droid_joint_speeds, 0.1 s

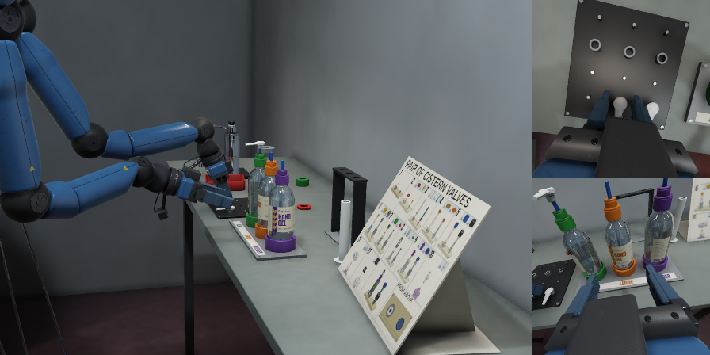R joints -39 2 96 -54 -47 59, 573 17 934, 94 0 -34, 0 -100 1, 85. L joints 11 23 75 4 -78 -11, 644 315 850, 34 0 -94, 0 -100 0, 40. Torso joints 705. Base. Camera 237 -1655 1383, 25 94 -23, 97 -25 2

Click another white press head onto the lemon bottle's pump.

[0.00, 0.00, 0.00, 0.00, 0.00, 0.00, 0.10, 0.01, 0.02, 0.00, 0.00, -0.02, -0.01, 0.86, 0.000, 0.000, 0.000, 0.00]
